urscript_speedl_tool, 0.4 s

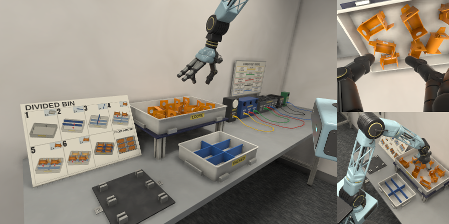R 180 113 1017, -17 96 22, -90 -6 -44, 65, tips 0 -52 176, 30 125 157, 0 37 178, -30 121 160. Camera 454, 1 28 96, 100 -4 0

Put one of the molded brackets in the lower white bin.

speedl(in_tool([-0.103, -0.112, 0.157, -0.01, 0.13, 0.33]), a=5)
rq_move(185)
set_thumb([0.000, 0.033, 0.000])
set_index([0.000, 0.000, 0.000])
set_middle([0.000, -0.005, 0.000])
set_ring([0.000, 0.000, 0.000])
